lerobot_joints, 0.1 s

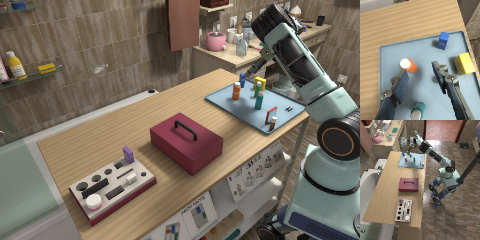R joints 24 56 -65 86 -94 -71 -93, 430 -525 165, 51 -11 -85, -24 -97 -2, 54. Torso joints 384. Base. Camera 126 610 706, 44 -67 -60, -85 -53 -3
{"j1.pos": 24.2, "j2.pos": 56.2, "j3.pos": -64.5, "j4.pos": 86.5, "j5.pos": -94.1, "j6.pos": -71.0, "j7.pos": -93.3, "grip.pos": 39, "t1.pos": 384.1, "forward.pos": 0.0, "left.pos": 0.0, "turn_left.pos": 0.0}

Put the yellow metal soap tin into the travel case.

{"j1.pos": 33.1, "j2.pos": 60.5, "j3.pos": -61.8, "j4.pos": 76.4, "j5.pos": -92.4, "j6.pos": -72.9, "j7.pos": -92.4, "grip.pos": 39, "t1.pos": 383.8, "forward.pos": 0.0, "left.pos": 0.0, "turn_left.pos": 0.0}
